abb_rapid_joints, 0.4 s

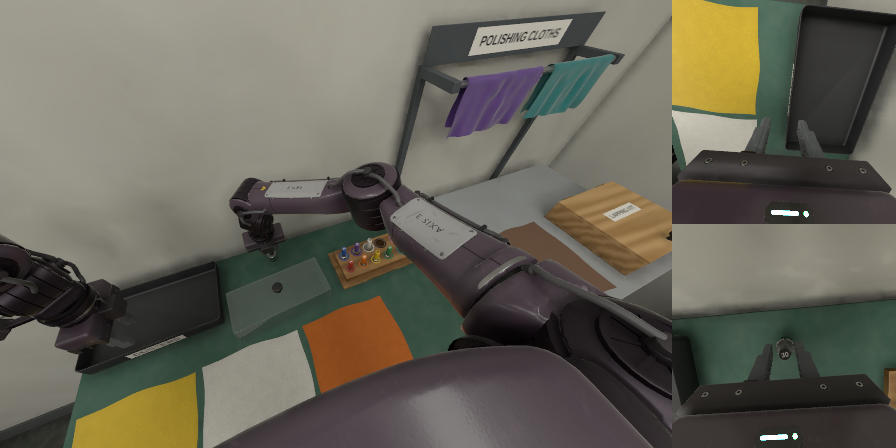R joints 81 -1 -108 50 -62 -7 143, 615 6 56, 24 0 -97, 0 -100 0, 32. L joints 119 62 -131 111 -72 7 46, 434 319 171, 0 0 -100, 100 1 0, 39. Torso joints 798. Base. Camera 129 -27 687, 61 -25 -75, -38 -92 0
T_ROB_R: MoveAbsJ [81.1,-1.1,-107.5,49.8,-62.4,-7.3,142.8], vmax, fine, tool0;
T_ROB_R: g_MoveTo 32.0;
T_ROB_L: MoveAbsJ [119.1,62.1,-130.6,111.3,-71.8,7.0,46.2], vmax, fine, tool0;
T_ROB_L: g_MoveTo 38.8;
Set_torso [798.5];
Set_base [0.0,0.0,0.0];

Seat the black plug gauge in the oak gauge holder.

T_ROB_R: MoveAbsJ [81.1,-1.1,-107.5,49.7,-62.5,-7.2,142.7], vmax, fine, tool0;
T_ROB_R: g_MoveTo 0.0;
Set_base [0.2,0.2,0.0];
